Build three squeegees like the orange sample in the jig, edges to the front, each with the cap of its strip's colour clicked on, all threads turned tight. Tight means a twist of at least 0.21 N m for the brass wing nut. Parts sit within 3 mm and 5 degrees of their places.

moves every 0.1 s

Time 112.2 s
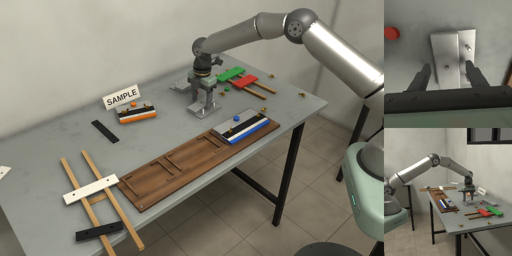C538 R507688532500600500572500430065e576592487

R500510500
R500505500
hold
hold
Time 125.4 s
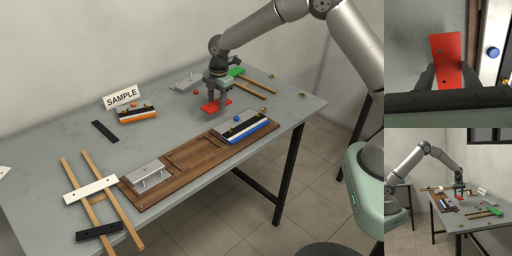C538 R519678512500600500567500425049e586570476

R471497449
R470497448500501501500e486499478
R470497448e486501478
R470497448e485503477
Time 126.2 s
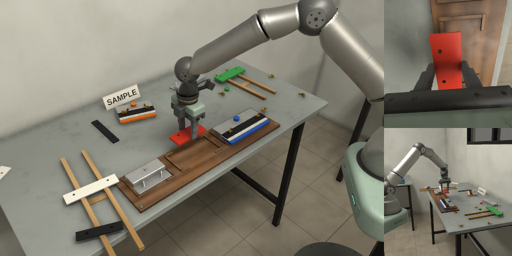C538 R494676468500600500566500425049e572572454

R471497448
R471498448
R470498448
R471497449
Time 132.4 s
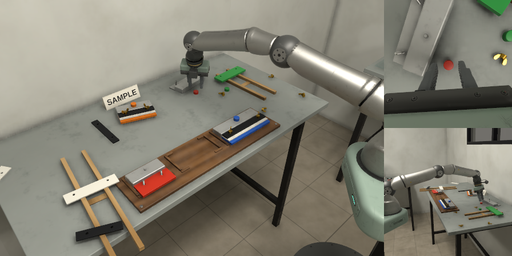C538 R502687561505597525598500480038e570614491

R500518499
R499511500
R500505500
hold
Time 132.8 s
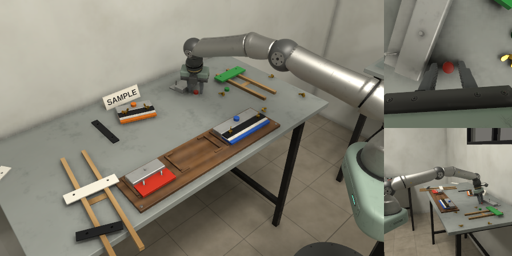C538 R502692561505597525598500480038e569616492

hold
R500500500500500500462
hold
hold
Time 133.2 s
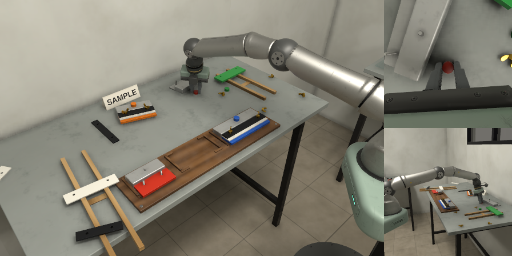C538 R502692560505597525598500480021e569616492

hold
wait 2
R500493499
R498485496
R494480482
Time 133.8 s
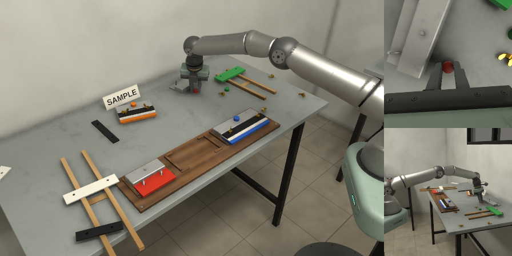C538 R502689560505597525598500480021e570614491

R489482466e499468486
R485486452
R482492444
R481494439
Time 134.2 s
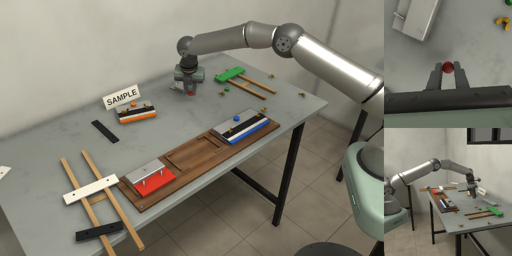C538 R496683540505597526598500480021e568600482

R481495439
R481495440
R481495440
R481495440e492492473
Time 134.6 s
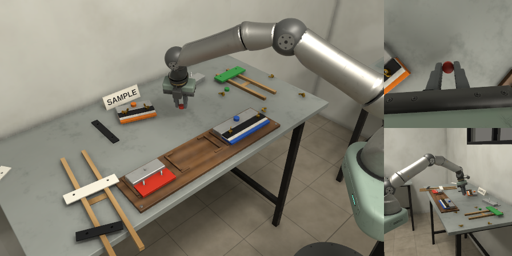C538 R487681513505597526598500480021e564592468

R481495440
R481495440
R481494439
R481495440
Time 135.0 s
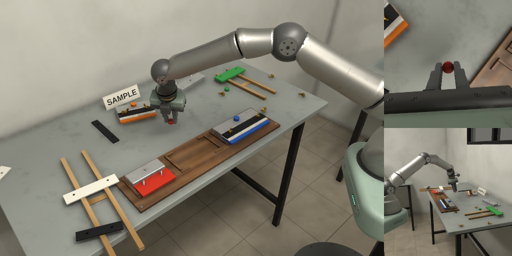C538 R480679490505597526598500480021e559591455

R480495440
R481495440
R481495441
R481495441e488520473
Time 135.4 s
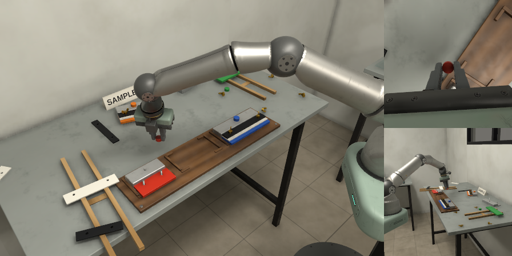C538 R471676463505597526598500480021e554595441

R482496443
R485500452
R488505462
R493510478
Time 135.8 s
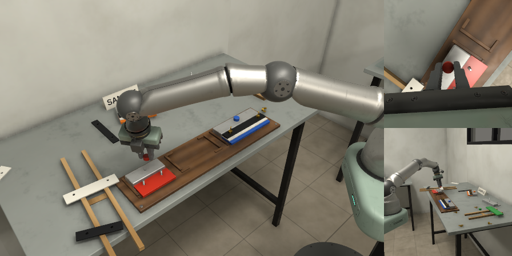C538 R463676438505597526598500480021e549606430

R497511492
R499507499
hold
hold
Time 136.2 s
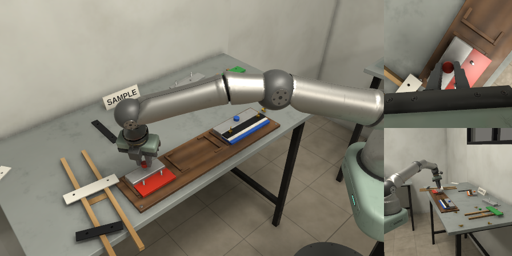C538 R462679436505597525598500480021e549609428

R500500500
hold
R500504500
R500508500
R500508500
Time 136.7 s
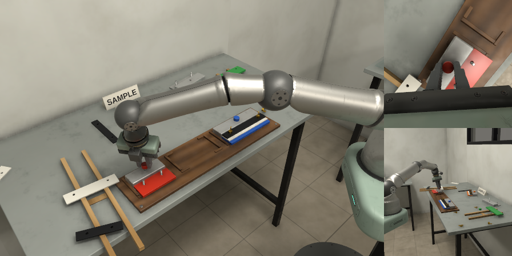C538 R462681436505597525598500480021e548610428

R500506499
hold
hold
R500500501
hold
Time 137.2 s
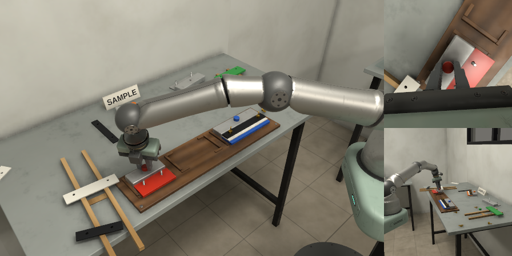C538 R462682436505597525598500480021e548611428

hold
R500500500
R500501500
R500502500
R500502500500500500511
hold
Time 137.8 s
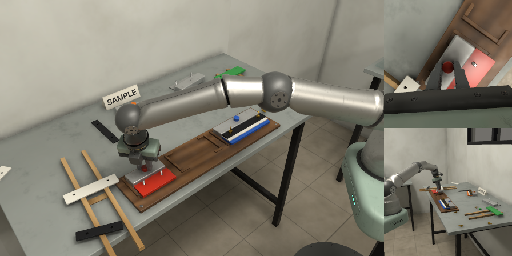C538 R462683436505597525598500480031e548611428

hold
hold
R500497500
R500492500
R500490500498500500500
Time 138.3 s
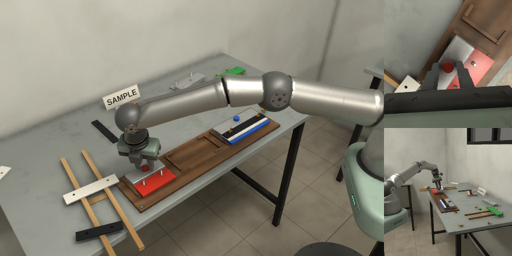C538 R462681436505597525598500480032e548610428

R500493499494500501500
R500497500490500502500
R500500499485500503500
R499501499485500503500
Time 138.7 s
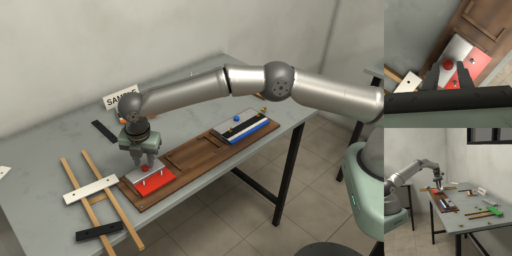C538 R462680435502599511598500480032e550605434

R500501499489500502500
R500500499494500501500
R500500500
hold
